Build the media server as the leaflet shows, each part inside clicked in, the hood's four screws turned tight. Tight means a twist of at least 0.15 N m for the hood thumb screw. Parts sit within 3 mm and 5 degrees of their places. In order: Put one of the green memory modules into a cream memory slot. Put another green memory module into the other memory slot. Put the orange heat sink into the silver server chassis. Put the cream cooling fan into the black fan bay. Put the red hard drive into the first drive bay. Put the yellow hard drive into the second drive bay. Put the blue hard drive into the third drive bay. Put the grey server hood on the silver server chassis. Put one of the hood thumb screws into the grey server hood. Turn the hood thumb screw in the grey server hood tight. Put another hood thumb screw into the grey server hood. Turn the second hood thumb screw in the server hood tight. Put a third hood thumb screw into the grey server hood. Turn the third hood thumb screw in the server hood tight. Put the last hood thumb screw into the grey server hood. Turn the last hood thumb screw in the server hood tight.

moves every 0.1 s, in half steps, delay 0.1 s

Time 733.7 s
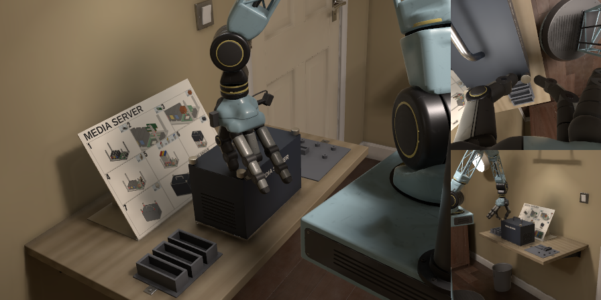C528 R496649512500600500563500422032t500471676i530624657m500527678r470624657e565488500

R500500500500400500500
R498500500500426500500
R500500500500468502500
hold
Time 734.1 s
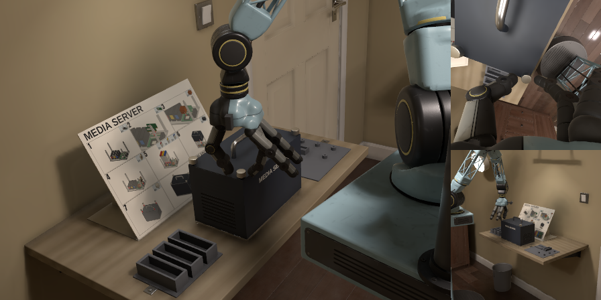C528 R496649512501600500596499471032t500471676i530624657m500527678r470625657e571493509

hold
hold
R500502500500500500500t500503500m500497500
R500504500500498500500t500504500m500495500e502506509
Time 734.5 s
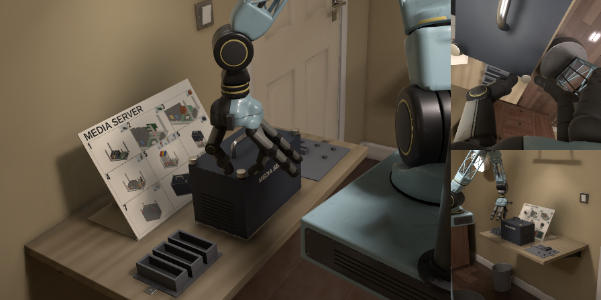C528 R496649512500600500597500474032t500471676i530624657m500527678r470625657e572493509

Rt500504500e507510516
R500502500500502500500t500504500m500495500e509510514
R502500498500502500500t500504500m500495500e506506510
Rt500504500e505502503
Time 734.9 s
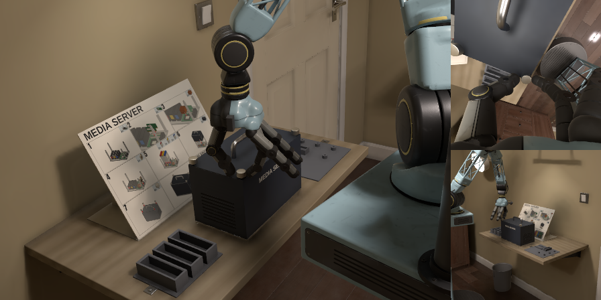C528 R496650512500600500597500474022t500476675i530624657m500521678r470625657e573494512

R500500500t500504500m500495500
R500500500500506500500t500502500m500496499
R500500500500524500500t500507497i500497502m500488495r500496503
R500502500500544500500t500512495i500493506m500479491r500493506
